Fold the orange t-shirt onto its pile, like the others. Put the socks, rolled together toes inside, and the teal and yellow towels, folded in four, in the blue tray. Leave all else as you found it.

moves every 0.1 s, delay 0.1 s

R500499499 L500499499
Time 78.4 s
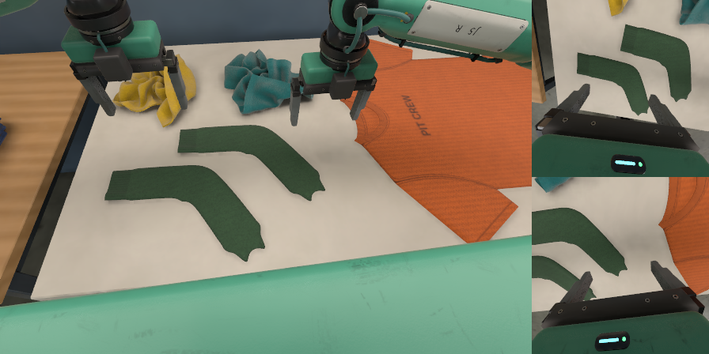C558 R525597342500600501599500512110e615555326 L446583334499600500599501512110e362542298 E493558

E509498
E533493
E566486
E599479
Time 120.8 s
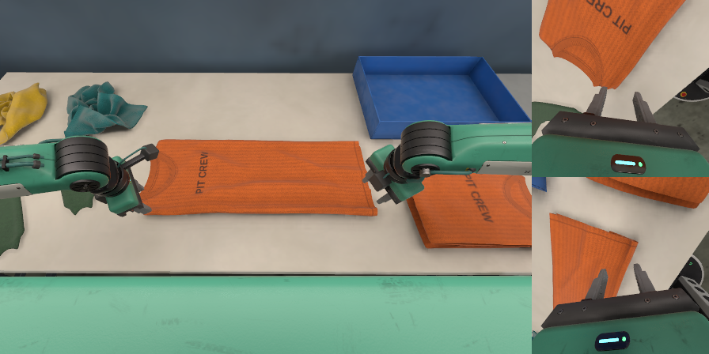C557 R562642329500598520544518412049e644557287 L422644322500598520544518412049e340563275 E500557

R468506526497485499504 L531505504498485498504
R461508535497482498500 L536507507497482498500
R462507534497482498500 L536507507497482498500
R462505531497482499500 L537505504497482498500e530508543
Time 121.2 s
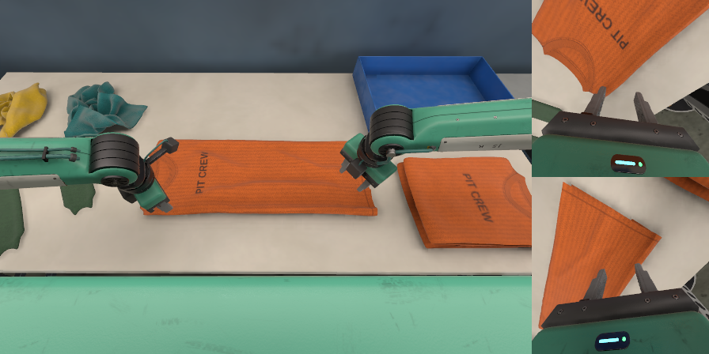C557 R549644340499599516563513423053e634557301 L434647324498599516562514423053e347566288 E500557

R463505530498482499505e460499536 L537504502497482498505e531510539
R463506531498482499500 L537505503497482498500e531511535
R462506532498482499500 L537506504497482498500e532513532
R462507532498482498500 L536506505497482498500
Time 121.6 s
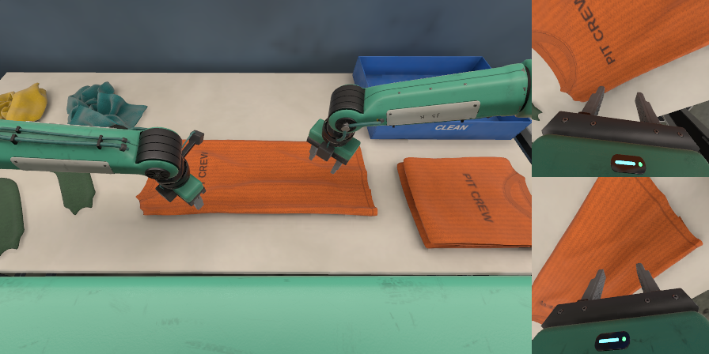C557 R533647354497599511581508442058e617557318 L450649326497599511581509442058e361571306 E500557

R462506532498482498504 L537506505497482498504
R463506531497482499500 L537505505497482498500
R463506531497482499500 L537505505498482498500
R463506532498482499500 L536506504498482497500
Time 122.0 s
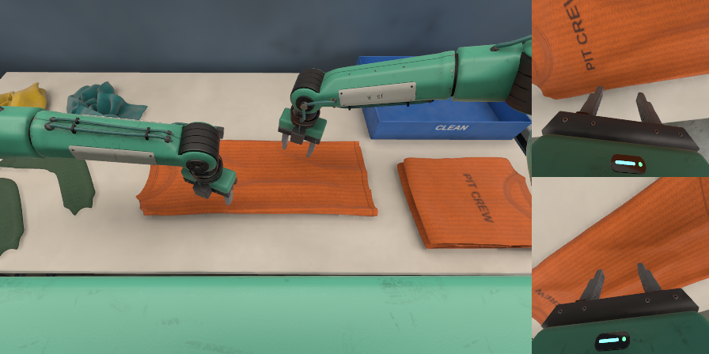C557 R516650368498600505594504466062e598560328 L466652329497600506594505466062e375577317 E500557

R463506532498482498504 L537506504497482497504e531512516
R462506531498482498500 L537506505497482498500e533513515
R464508529498483499500 L535506505498483498500e531514512
R474514518499489500500 L526514502499490499500
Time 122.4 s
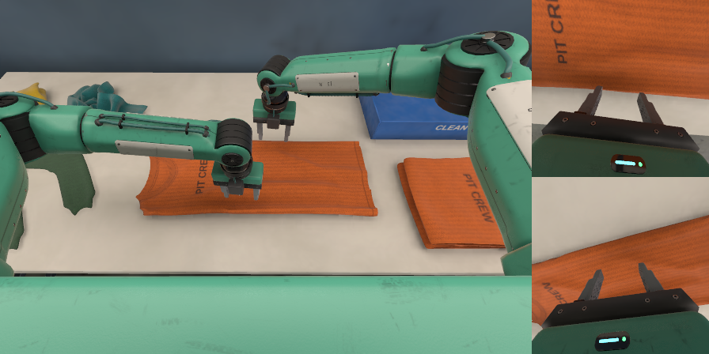C557 R500653382500600500600500492066e577566334 L482655331499600501600501493066e389583324 E500557

R485522505 L517521500
R490526499 L512524499
R491525498 L510524499
R494519499 L506519499
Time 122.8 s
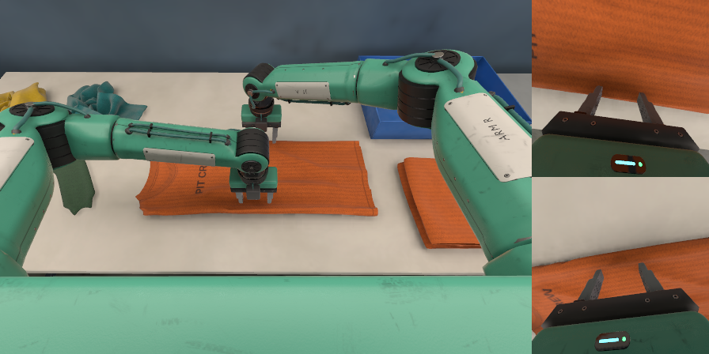C557 R493663386500600499600500499066e564573335 L490664331499600500600501498066e398590326 E500557

R498513499 L502514499
R501511499 L501511500
R501510499 L501509499
L500506498
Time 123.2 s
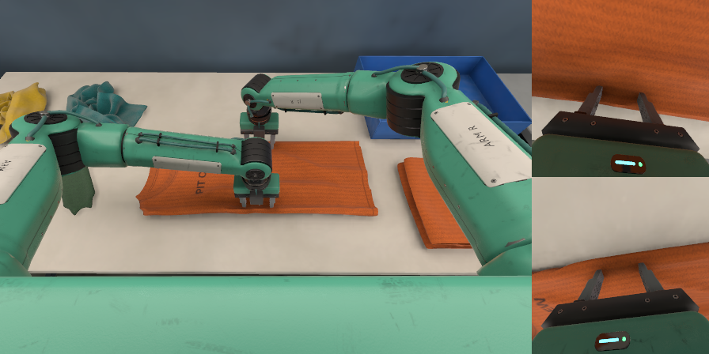C557 R492669386500600500600500499066e561578335 L491670332500600500600500498066e400594325 E500557

hold
R501503499
hold
R501503499500500500490 L499503499500500500490
R501503499500500500490 L499503499500500500490
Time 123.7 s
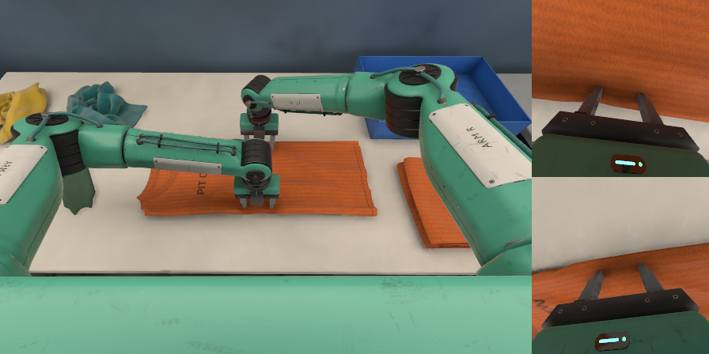C557 R492670386500600500600500499066e561579335 L491671332500600501600500498066e400594325 E500557

R501503499500500500490 L500503499499500500490
L500503499499500500490
L499503499500500500496
R501503498500500500490
